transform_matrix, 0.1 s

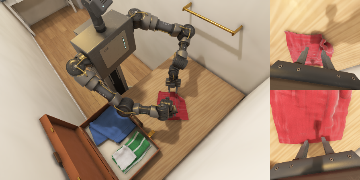R 594 0 823, 17 12 -98, 59 78 20, 44. L 491 168 855, 21 -22 -95, 88 47 8, 44. Base. Camera 749 -359 1927, -41 28 -87, 74 66 -14
right matrix: -0.786 0.593 0.174 0.594 0.615 0.779 0.121 0.000 -0.064 0.202 -0.977 0.823; gripper: 0.044
left matrix: -0.429 0.879 0.207 0.491 0.856 0.469 -0.217 0.168 -0.288 0.084 -0.954 0.855; gripper: 0.044
base: 0.000 0.000 0.000

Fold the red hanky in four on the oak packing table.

right matrix: -0.855 0.474 0.209 0.584 0.509 0.843 0.173 -0.001 -0.094 0.255 -0.962 0.830; gripper: 0.041
left matrix: -0.297 0.933 0.204 0.503 0.913 0.340 -0.224 0.164 -0.278 0.119 -0.953 0.855; gripper: 0.041
